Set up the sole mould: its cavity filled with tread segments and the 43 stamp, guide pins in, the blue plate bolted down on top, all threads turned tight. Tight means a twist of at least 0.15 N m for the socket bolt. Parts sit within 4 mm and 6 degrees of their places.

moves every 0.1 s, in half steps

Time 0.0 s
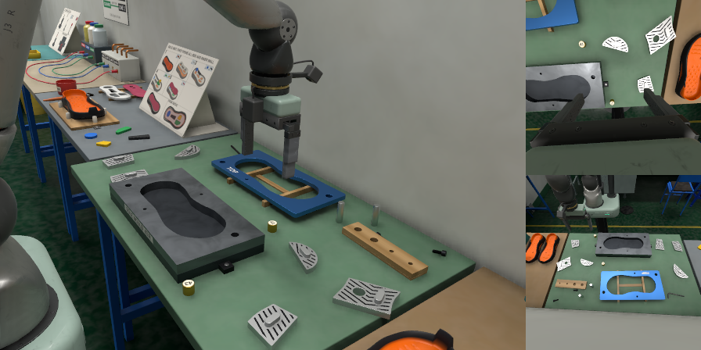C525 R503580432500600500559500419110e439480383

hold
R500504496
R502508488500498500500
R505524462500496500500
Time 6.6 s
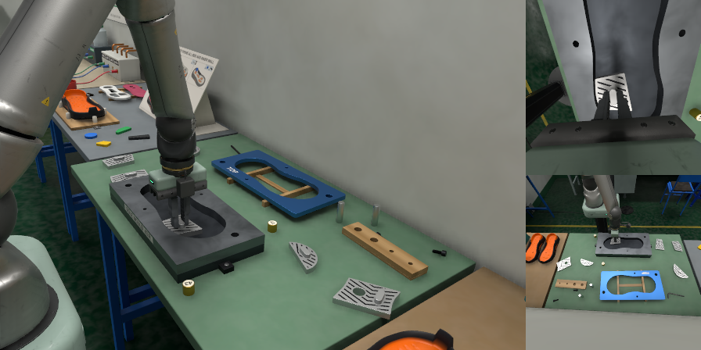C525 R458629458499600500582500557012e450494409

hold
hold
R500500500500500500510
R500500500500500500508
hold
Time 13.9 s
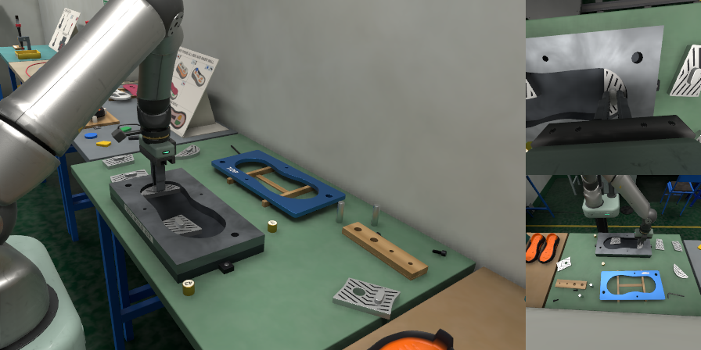C525 R438628500500600500442500582012e456516430

hold
hold
R500500500500500500510
R500500500500500500508
hold
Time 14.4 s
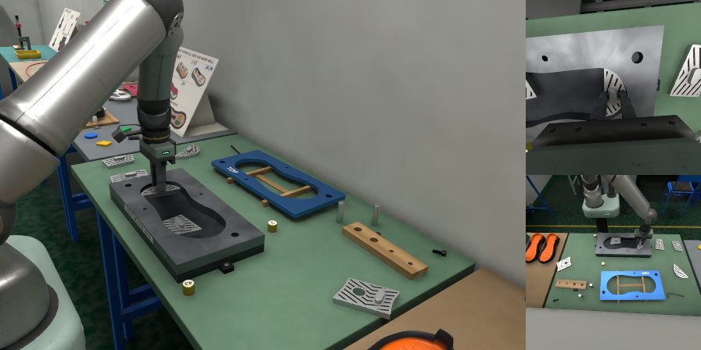C525 R438629500500600500442500582020e456516430

hold
R500492500
R500476500
R500464500
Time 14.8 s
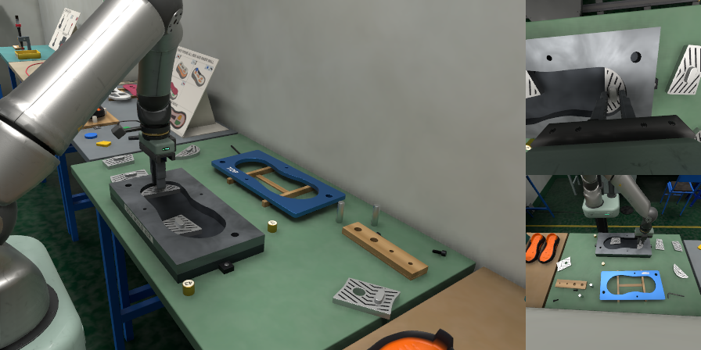C525 R438626500500600500442500582020e456514429

R500460500
R500470500
R500486500
hold
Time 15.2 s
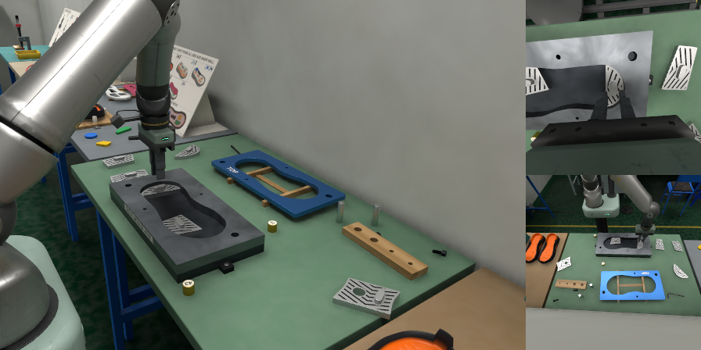C525 R438620500500600500442500582020e456511427

hold
R500500500 B500504500
B500515500
B501530500
B502544500
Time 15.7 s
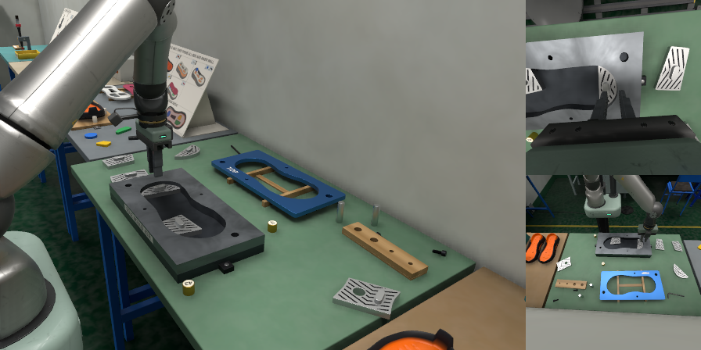C525 R436620503499600500442500582020e452511432

B501553499
B501556499
B501553500
B501546500
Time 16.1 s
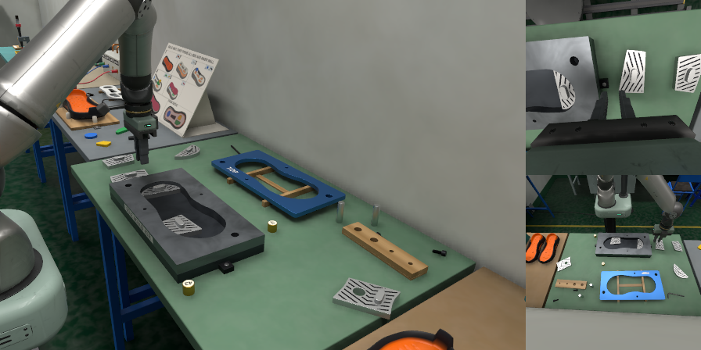C525 R421620525500600500442500582020e439511451

B501534500
B500519500
hold
hold
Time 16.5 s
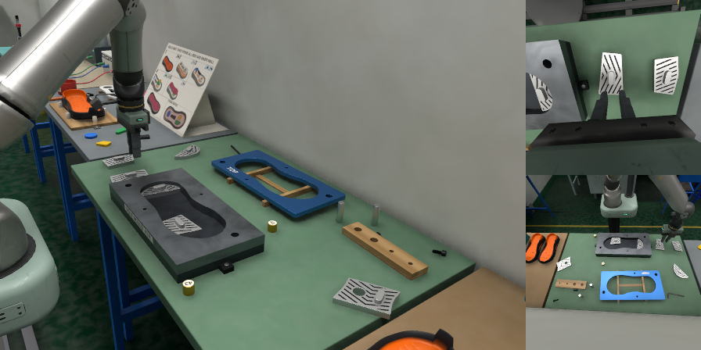C525 R415620533500600500442500582020e433511460

hold
hold
hold
R494500508
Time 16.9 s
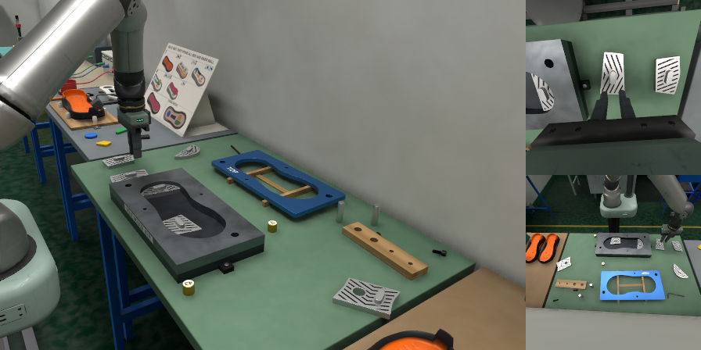C525 R416620532500600500442500582020e433511459

R484500522500502500500
R459500549500504500500
R438500577500506500514
R426500591500508500500
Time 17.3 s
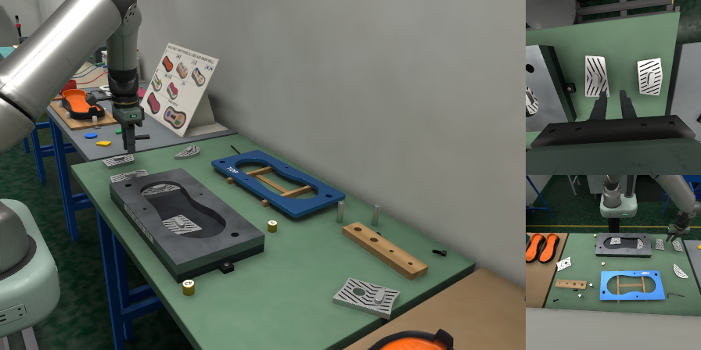C525 R410620540499600500444500583023e428517467

R428502589500508498500
R447516565500506498500
R467528539
R488530516502502500500
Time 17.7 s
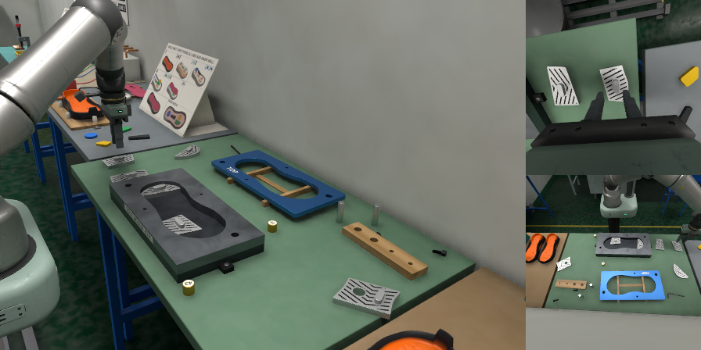C525 R396623557500600499448501586034e418528478

R496526504
R500514500
hold
hold
hold
